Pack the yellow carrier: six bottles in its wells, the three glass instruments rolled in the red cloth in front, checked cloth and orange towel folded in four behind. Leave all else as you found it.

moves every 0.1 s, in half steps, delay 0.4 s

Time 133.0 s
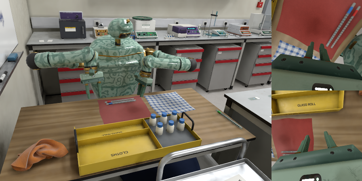C526 R454627480513596477412501452049e375586500 L518646527483598487441500581024e596600556

L591486484498476501500
L591486484498474501500
L593488486498474501503
L593490484498474501500
L592492482498474501500
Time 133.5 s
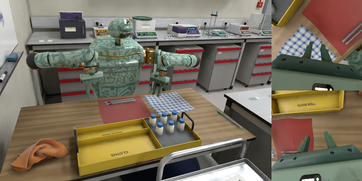C526 R454627480513596477412501452049e375586500 L542642522485597481424500565027e607600577

L592494480498474499500
L591498476497472497500
L590502474497472497500
L590504474497472497500
L590502474497472497500
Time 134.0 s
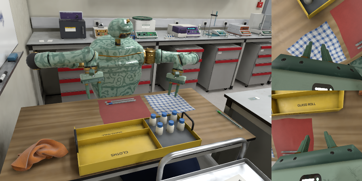C526 R454627480513596477412500452049e375586500 L566639517488596477411500545030e610600592

L592502472497472497500
L592502472497472495500
L590504472497474495500
L590502472495474497500
L590502472495472497500
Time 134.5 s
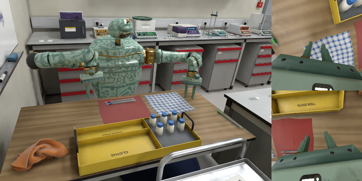C526 R454627480513596477412500452049e375586500 L591640511496596472402502521030e610601595

L590502474497472495500
L590502472497472495500
L592502472497472497500e492492463
L588502473495472497500
L576500476497476495500
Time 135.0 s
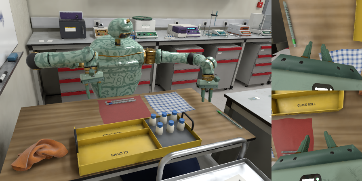C526 R454627480513596477412500452049e375586500 L615640503505595470400504496030e610602592

L563500479497480497500
L545500484497486497500
L530500488497492497500
L515498494499496498500
L503498497
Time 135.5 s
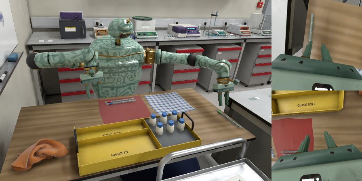C526 R454627480513596477412500452049e375586500 L638641497515594470404506472030e608601582

hold
hold
hold
hold
L500510500
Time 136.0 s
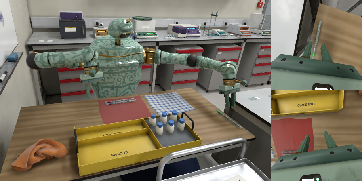C526 R454627480513596477412500452049e375586500 L646641494518594470407506465030e607600576

L502524499
L503536497
L503544497498498501497
L503548497498498501497
L504546499
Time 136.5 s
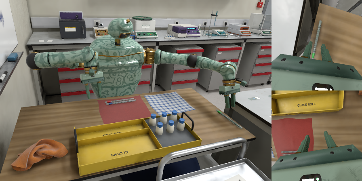C526 R454627480513596477412500452049e375586500 L646643494518594470407507465030e607601576

L501540498
L501532498
L502524499
L502516501
L502506499
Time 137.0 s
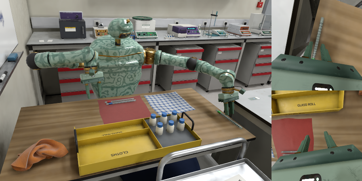C526 R454627480513596477412500452049e375586500 L647655493518594470407506464027e606606575

L500500500
hold
hold
hold
L499502502
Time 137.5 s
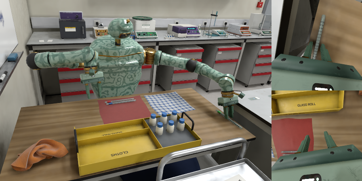C526 R454627480513596477412500452049e375586500 L647660492518594470407506464027e606608574

L499506502
L500508500
L500506500
L500506500
L501506502
L501506502
L500498500
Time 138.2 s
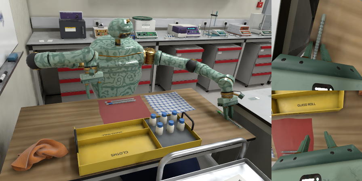C526 R454627480513596477412500452049e375586500 L647661492518594470407506464027e606609575

hold
hold
L499498502
hold
hold
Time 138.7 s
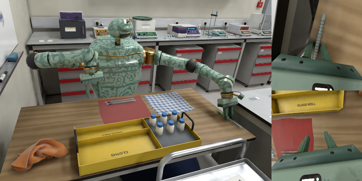C526 R454627480513596477412500452049e375586500 L647662492517594470407506464027e606609574

L500498500502500499497
hold
L500498500500500500497
L499500502
L499500502500500500497
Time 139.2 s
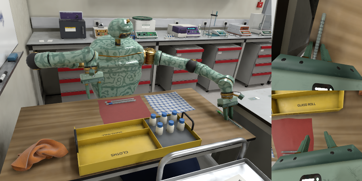C526 R454627480513596477412500452049e375586500 L647662492518594470407506464027e606609575

hold
L500498500500500500497
hold
L500498500500500500497
hold
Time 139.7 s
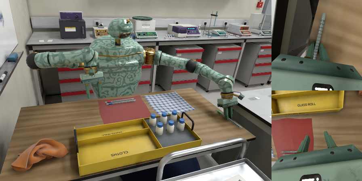C526 R454627480513596477412500452049e375586500 L647662492518594470407506464018e606609574

hold
L499498502500500500497
hold
hold
hold
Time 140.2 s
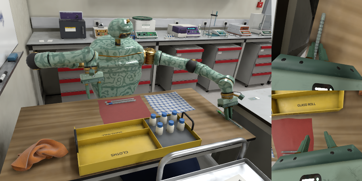C526 R454627480513596477412500452049e375586500 L647662492518594471407506464014e606609574

hold
L494478500
L486454502
L472432505498502501500
L459428511498506501500
L440444522499512502500
L424468532499518502500
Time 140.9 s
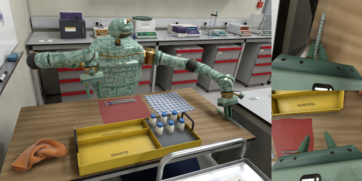C526 R454627480513596477412500452049e375586500 L647659492518594470407506464014e606609574

L413484539499522504500
L411490540501524504500
L411492540501522504500
L411492540501522504500
L412492542501522504500
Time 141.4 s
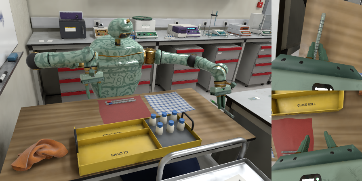C526 R454627480513596477412500452049e375586500 L632646498514593467404505473014e609603585

L412492542499522504500
L410492542500522506500
L411492540502524506500
L408494536501524504500
L407496531501526504500
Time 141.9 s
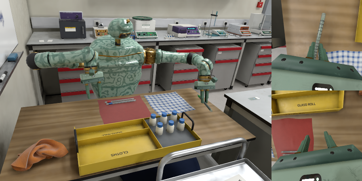C526 R454627480513596477412500452049e375586500 L609644508506594466400503493014e611603598

L405500523501530504500
L404502513501534502500
L405504506501536502500
L404504504501536502500
L404504504501536502500e499496457
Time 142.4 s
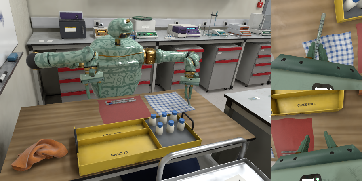C526 R454627480513596477412500452049e375586500 L586643518495594466401501515014e611603605

L404504504500536500500
L406504504498536501500
L406506504501534502500
L406506504501534502500
L406504504501536502500
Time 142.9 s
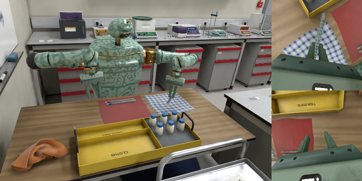C526 R454627480513596477412500452049e375586500 L561644520485594469411500545014e611603597

L406504506501536502500
L405506506500534500500
L405508506498530501500
L405508508499526502500e458502420
L406510510501524502500
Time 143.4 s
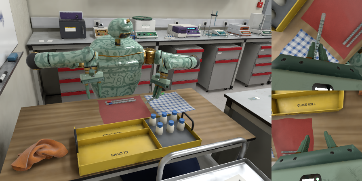C526 R454627480513596477412500452049e375586500 L536646521476594476430500571014e608604580

L407510510500522500500
L406512510500522500500
L407512510499522502500
L420510509499520502500
L436506507501516502500
